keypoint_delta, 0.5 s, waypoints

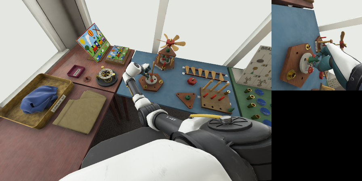R 96 630 568, 58 82 -2, 11 -5 99, 2, tips 16 36 124, 16 61 125, 7 45 63, -10 43 56, -22 42 51. Base. Camera 732, 0 83 55, 100 0 0

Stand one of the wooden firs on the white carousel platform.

R501501500502500505501500496t500503499i501496499m499499503r500499503l501499502 B500500500
